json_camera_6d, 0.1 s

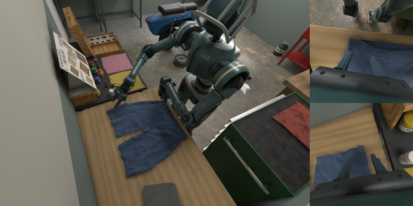R -299 -1 1142, -58 70 42, -46 -70 54, 56. L 66 -18 1199, -4 64 77, 33 73 -59, 56. Base. Camera 1818, 7 -59 -80
{"right": {"position": [-0.299, -0.001, 1.142], "rotation": [-0.678, -0.122, -0.725, -0.456, -0.704, 0.544], "gripper": 0.056}, "left": {"position": [0.066, -0.018, 1.199], "rotation": [0.942, -0.235, 0.241, 0.334, 0.734, -0.592], "gripper": 0.056}, "base": [0.000, 0.000, 0.000]}

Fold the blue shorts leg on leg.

{"right": {"position": [-0.311, 0.004, 1.142], "rotation": [-0.689, -0.165, -0.706, -0.410, -0.714, 0.567], "gripper": 0.056}, "left": {"position": [0.065, -0.027, 1.208], "rotation": [0.922, -0.274, 0.272, 0.385, 0.716, -0.583], "gripper": 0.056}, "base": [0.000, 0.000, 0.000]}
